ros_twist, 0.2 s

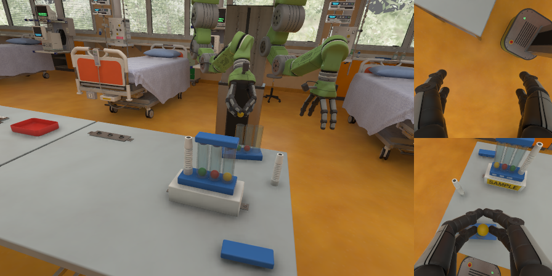R 555 89 184, 57 17 -81, 29 -96 1, 0, tips 18 -6 146, 18 7 146, -18 17 146, -18 -18 147. L 382 362 137, 1 -1 -100, -91 -40 -1, 126, tips 18 74 147, 18 -74 147, -18 -74 147, -18 74 147. Base. Camera 1302 171 415, -88 -23 -41, -28 96 5

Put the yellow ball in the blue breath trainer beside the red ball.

right_twist: {linear: {x: -0.061, y: 0.204, z: -0.048}, angular: {x: 0.00, y: 0.00, z: 0.37}}
right_gripper: {position: 0.000}
right_thumb: {thumb_x: 0.000, thumb_y: 0.000, thumb_z: 0.000}
right_index: {index_x: 0.000, index_y: 0.000, index_z: 0.000}
right_middle: {middle_x: 0.000, middle_y: 0.000, middle_z: 0.000}
right_ring: {ring_x: 0.000, ring_y: 0.000, ring_z: 0.000}
left_twist: {linear: {x: 0.000, y: 0.002, z: 0.000}, angular: {x: 0.00, y: 0.00, z: 0.00}}
left_gripper: {position: 0.126}
left_thumb: {thumb_x: 0.000, thumb_y: 0.000, thumb_z: 0.000}
left_index: {index_x: 0.000, index_y: 0.000, index_z: 0.000}
left_middle: {middle_x: 0.000, middle_y: 0.000, middle_z: 0.000}
left_ring: {ring_x: 0.000, ring_y: 0.000, ring_z: 0.000}
cmd_vel: {linear: {x: 0.000, y: 0.000}, angular: {z: 0.00}}
